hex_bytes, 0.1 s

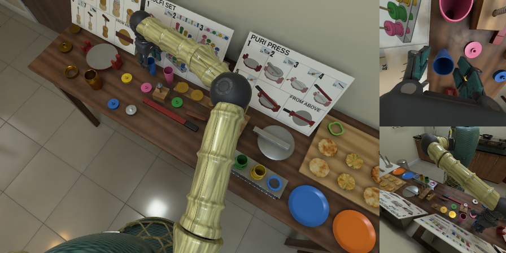R -192 951 713, 0 100 0, -63 -1 -78, 64. Base. Camera 1043, -1 93 38, 100 1 0

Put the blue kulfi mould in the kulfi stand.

8008048108008008006D4800800800
